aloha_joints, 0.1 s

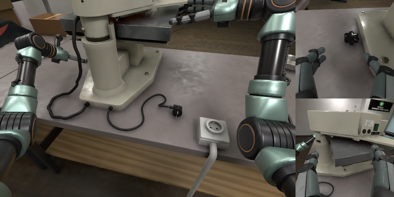R joints 71 -6 73 63 -85 49, 670 27 320, 32 93 -17, 94 -30 13, 126, tips 0 -75 145, 12 73 147, -12 74 147. L joints 56 39 60 42 -72 65, 743 551 68, 78 -2 -62, -7 -100 -5, 96, tips 0 56 146, 12 -56 146, -12 -56 146. Torso joints 449. Camera 137 20 418, 73 17 -66, 22 -97 0
[0.979, 0.679, 1.043, 0.741, -1.249, 1.138, 0.76, 0.000, 0.056, 0.146, 0.012, -0.056, 0.146, -0.012, -0.056, 0.146, 1.244, -0.102, 1.269, 1.106, -1.490, 0.855, 1.00, 0.000, -0.075, 0.145, 0.012, 0.073, 0.147, -0.012, 0.074, 0.147, 0.449]

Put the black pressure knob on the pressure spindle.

[0.996, 0.639, 0.944, 0.786, -1.049, 1.023, 0.76, 0.000, 0.057, 0.146, 0.012, -0.056, 0.146, -0.012, -0.056, 0.146, 1.244, -0.102, 1.270, 1.107, -1.490, 0.855, 1.00, 0.000, -0.075, 0.146, 0.012, 0.073, 0.147, -0.012, 0.073, 0.147, 0.449]
